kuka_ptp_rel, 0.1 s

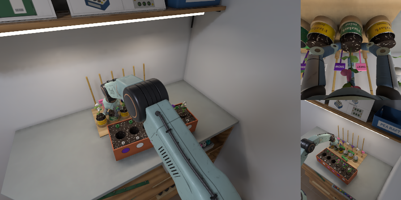R joints -6 54 62 -5 33 -50, 752 65 949, 44 0 -90, 46 86 22, 45, tips 0 -33 146, 28 19 146, -22 12 145. Torso joints 310. Base. Camera 45 169 1574, 68 -37 -63, -48 -88 0

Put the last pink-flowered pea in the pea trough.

GRIP(30.2)
